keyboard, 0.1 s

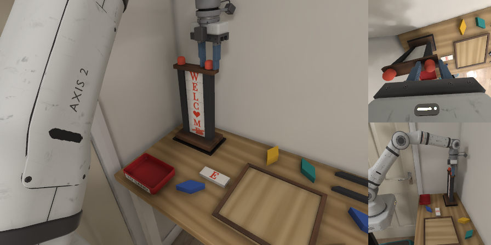R 63 201 646, 0 100 0, 67 0 -74, 44. Base. Camera 526, -5 54 84, 100 8 0

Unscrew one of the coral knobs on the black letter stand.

> x40
